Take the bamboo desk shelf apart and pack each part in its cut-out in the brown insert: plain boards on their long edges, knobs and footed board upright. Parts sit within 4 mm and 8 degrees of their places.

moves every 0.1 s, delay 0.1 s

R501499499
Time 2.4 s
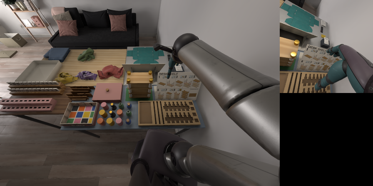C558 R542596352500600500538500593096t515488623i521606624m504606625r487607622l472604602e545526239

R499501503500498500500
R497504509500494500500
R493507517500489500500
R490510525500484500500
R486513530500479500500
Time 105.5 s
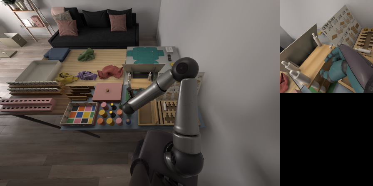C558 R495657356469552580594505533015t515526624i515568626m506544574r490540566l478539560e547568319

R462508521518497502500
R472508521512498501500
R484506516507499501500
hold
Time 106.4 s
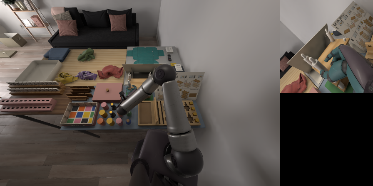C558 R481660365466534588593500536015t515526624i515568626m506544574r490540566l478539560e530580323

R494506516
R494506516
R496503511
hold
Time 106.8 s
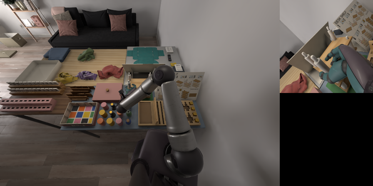C558 R480662369466534588593500536023t515520624i515573626m506544574r490540566l478539560e529582323

R500500501
hold
hold
Rt500505500i499495500
hold
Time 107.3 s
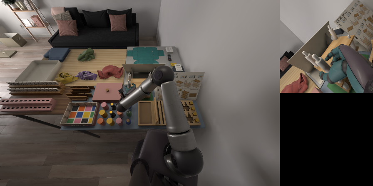C558 R479662371466534588593500536024t515520624i515573626m506544574r490540566l478539560e529583324

Rt500505500i500494500
Rt500504500i500494500
Rt500504500i500494500
Rt500504500i500494500
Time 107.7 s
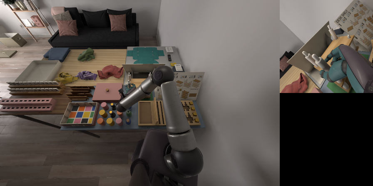C558 R479662371466534588593500536015t515526624i515567626m506544574r490540566l478539560e529583324

Rt500504500i501493500
Rt500502500i500496499
Rt501507498i502491497m500500498r500500499l501500499
Rt501513496i502487495m500500497r500500497l501500497
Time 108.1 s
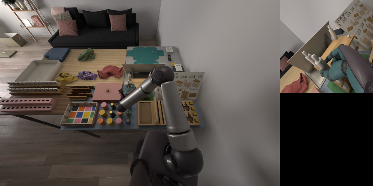C558 R479662371466534588593500536011t515527625i515563626m506544574r490540566l478539560e529583324

R500497499t501515495i502486495
R500492499t502516496i502486496m500500497r500500497
R502485498m500500497r500500497l501500497
R504478496499500500500m500500497
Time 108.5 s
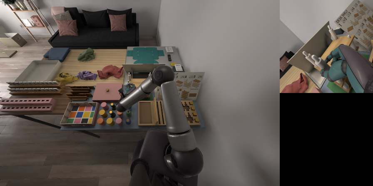C558 R479662371466534588593500536010t515528624i515562625m506544571r490540563l479539557e529582323

R512474491494500499500i502485495m500500497r500500497
R524474483488501498500m500500497r500500497l500500498e532467489
R536477475482502498500
R544483470478503497500m500500497r499501498l500501498
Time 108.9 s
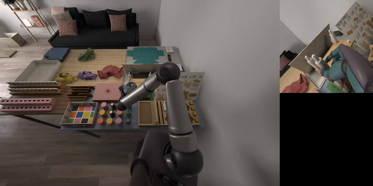C558 R482655369466539586593501536010t515529624i515562626m506544568r491540560l479539554e535575321

R549489467476503497500
R550495466475503496500
R551499465475504496500m500501497r500501499l500501499e550471474
R551503465475504496500e548476474
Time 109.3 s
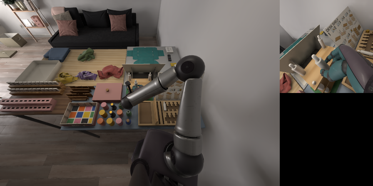C558 R497652359471560574594507532010t515529624i515562626m506544565r490540558l479540552e551563315

R551507465474504496500e547481474
R551511466474503497500r500501499l500501499e545485475
R551516466474503497500e542491478
R551521467474503497500e540496481
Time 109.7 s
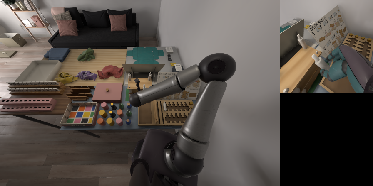C558 R511653350476578558596510526010t515529624i515562626m506545562r490541557l479541552e566556306

R551526467474504496500r499502499e537503486
R551530467474504496500e535508490
R551535467475504496500e533513495
R550539467475504497500e532518500
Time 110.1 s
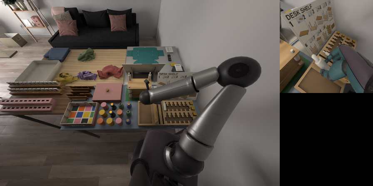C558 R530662337482593532597513519010t515529624i515562626m506545562r490543556l478542551e578555301

R549542468475503497500
R548545468476503497500
R547548469477503497500
R546550470477503497500
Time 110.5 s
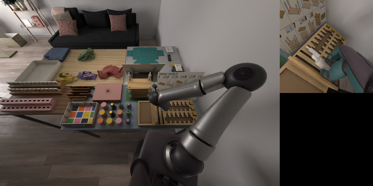C558 R545676327486599506598513511010t515529624i515562626m506545562r489543556l478542551e588562302

R543551472479503497500
R539551475481503497500e520542516
R531547480485502497500e515541516
R521541485489501498500
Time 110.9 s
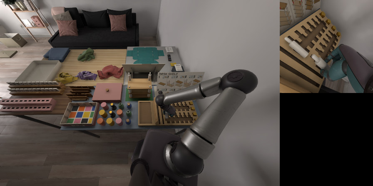C558 R559692317489598482599512505010t515529624i515562626m506545562r489543556l478542551e595573306

R512530491
R506517495
R502507498499500499500
R501502498
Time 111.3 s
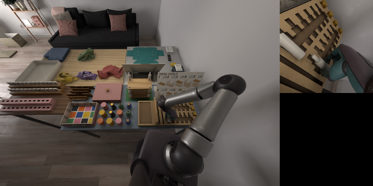C558 R565703313490596473599511503010t515529624i515562626m506545562r489543556l478542551e597583310

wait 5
R500499500
hold
hold
R500500499
R500502499501501500500
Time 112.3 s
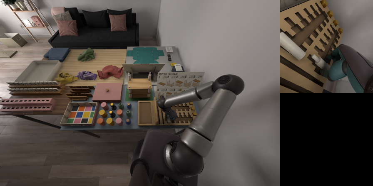C558 R565704313491596473599510503010t515529624i515562626m506545562r489543556l478542551e597583311

R501503499
R501505499
R501505498
R500505497
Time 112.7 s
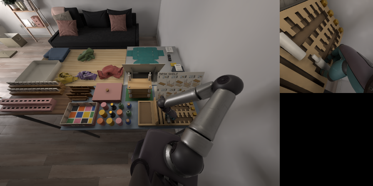C558 R565705313491596473599510502010t515529624i515562626m506545562r489543556l478542551e597584311

R500505497499500500500
R500506498497500500500
R500506499495500500500
R500507500494500500500
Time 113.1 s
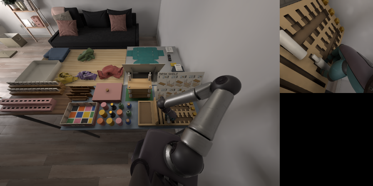C558 R565707313491595472599510502010t515529624i515562626m506545562r489543556l478542551e597586312

R500507501494500500500
hold
hold
hold
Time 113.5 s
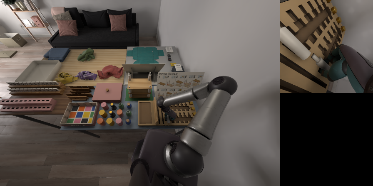C558 R565709313491594466599510501010t515529624i515562626m506545562r489543556l478542551e596589313

hold
R501499499t501510497i502490497
R501498499t500503499i500497499
R501489502t500499500i500501500
R500478506502500501500t500497500i499503500
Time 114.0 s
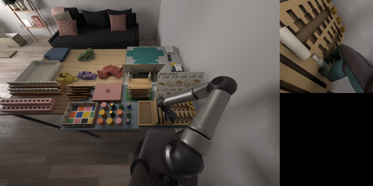C558 R565709313491594466599510501011t515528624i515562626m506545562r489543556l478542551e596589313

R497466518507498503500t500496500i500504500
R494460530513496504500
R490459540518495506500t500499500i500503500m500500502r500499502l500499501e503463476
R488461545522494507500t500501500m500498506r500498506l501498506e503467476
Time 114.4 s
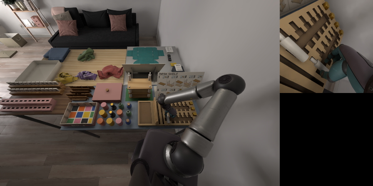C558 R564700318489595471599512503017t515524624i515567626m506545562r489543556l478542551e597581309

R487465548524494508500m500498508r500498504l500499504e504472477
R486468549524493508500m500499504r501497504l500499503e503477480
R486471549524493508500t500501500m500500502r501498504l501499503e503482483
R485472548524493508500m500500502
